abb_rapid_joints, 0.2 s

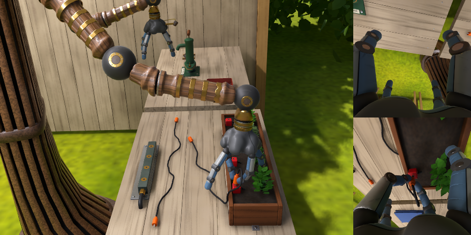R joints 56 44 -47 45 24 -85 52, 612 -701 933, -14 -7 -99, 26 -97 3, 11, tips 0 -16 179, 115 0 177, 2 14 177, -116 0 177. L joints 67 32 -73 102 32 -109 140, 610 368 1065, 0 0 -100, 57 -82 0, 195, tips 0 110 179, 110 0 179, 0 -110 179, -110 0 179. Torso joints 646. Base. Camera 161 -1708 1731, 22 86 -46, 96 -28 -6
T_ROB_R: MoveAbsJ [55.7,44.1,-46.9,44.6,24.3,-85.3,51.7], vmax, fine, tool0;
T_ROB_R: g_MoveTo 10.9;
T_ROB_R: Set_thumb [0.0,-16.4,178.6];
T_ROB_R: Set_index [115.3,0.0,176.8];
T_ROB_R: Set_middle [2.3,14.1,177.1];
T_ROB_R: Set_ring [-115.8,0.0,177.2];
T_ROB_L: MoveAbsJ [66.9,31.6,-73.2,102.0,32.0,-108.9,140.0], vmax, fine, tool0;
T_ROB_L: g_MoveTo 195.4;
T_ROB_L: Set_thumb [0.0,109.8,178.8];
T_ROB_L: Set_index [109.8,0.0,178.8];
T_ROB_L: Set_middle [0.0,-109.8,178.8];
T_ROB_L: Set_ring [-109.8,0.0,178.8];
Set_torso [645.6];
Set_base [0.0,0.0,0.0];

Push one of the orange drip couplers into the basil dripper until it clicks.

T_ROB_R: MoveAbsJ [56.5,43.6,-46.9,46.2,24.0,-86.3,51.8], vmax, fine, tool0;
T_ROB_R: g_MoveTo 0.0;
T_ROB_R: Set_thumb [0.0,4.1,165.7];
T_ROB_R: Set_index [115.7,0.0,176.8];
T_ROB_R: Set_middle [-0.4,-12.1,160.5];
T_ROB_R: Set_ring [-116.5,0.0,176.7];
T_ROB_L: MoveAbsJ [66.9,31.6,-73.1,102.1,32.0,-109.0,140.1], vmax, fine, tool0;
Set_base [-0.1,0.0,0.0];
